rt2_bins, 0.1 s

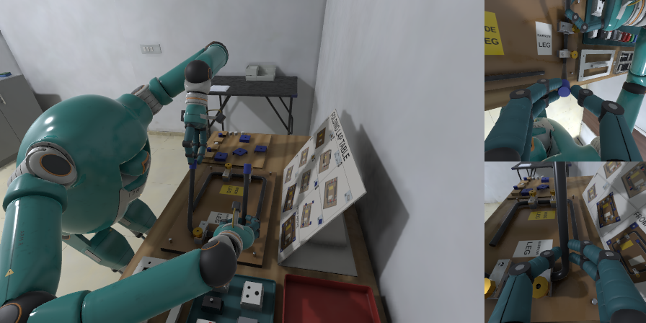R 547 -154 74, 2 87 -50, 100 -2 0, 7, tips 0 -13 145, 12 11 146, -12 12 146. L 392 -64 205, 0 -52 -86, -1 -86 52, 14, tips 0 17 146, 12 -13 146, -12 -15 147. Base. Camera 647 -591 563, -18 82 -55, 98 19 -4

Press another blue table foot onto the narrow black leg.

0 128 128 128 128 128 128 255 128 128 128 128 128 128 128 128 128 128 128 128 128 128 128 211 128 130 128 128 125 128 128 125 128 128 128 128
